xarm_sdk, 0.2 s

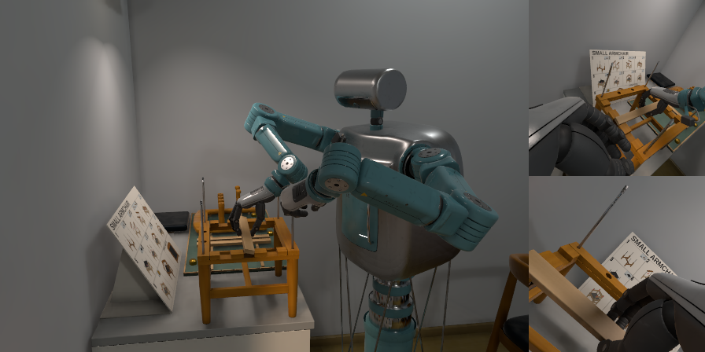R 505 -13 963, 18 -4 -98, 95 -25 18, 21, tips 15 29 124, 23 65 125, 6 65 125. L 457 286 1110, -58 -58 -57, -80 54 25, 8, tips 15 -35 124, 24 -58 125, 6 -59 125. Base. Camera 867 1101 1387, -34 -91 -22, -93 36 -1
right.set_servo_cartesian([505.4, -13.0, 963.3, 169.5, -0.2, 75.1])
right.set_gripper_position(184)
right.move_thumb(14.8, 28.9, 124.3)
right.move_index(23.5, 64.6, 125.5)
right.move_middle(5.9, 64.9, 125.3)
left.set_servo_cartesian([457.0, 285.5, 1110.2, 155.9, -51.5, -105.0])
left.set_gripper_position(70)
left.move_thumb(14.9, -35.3, 124.3)
left.move_index(23.8, -57.8, 125.2)
left.move_middle(6.0, -58.6, 124.8)
base.move(0.0, 0.0, 0.0)

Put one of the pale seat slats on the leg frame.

right.set_servo_cartesian([505.1, -11.9, 962.2, 172.7, -0.2, 75.1])
right.set_gripper_position(56)
right.move_thumb(16.4, 46.7, 118.7)
right.move_index(22.2, 54.8, 122.4)
right.move_middle(5.5, 56.3, 122.1)
left.set_servo_cartesian([456.8, 285.7, 1110.3, 155.9, -51.5, -105.0])
left.set_gripper_position(68)
left.move_thumb(14.8, -34.9, 124.5)
left.move_index(23.9, -58.0, 125.2)
left.move_middle(6.0, -58.8, 124.9)
base.move(0.0, -0.2, 0.0)
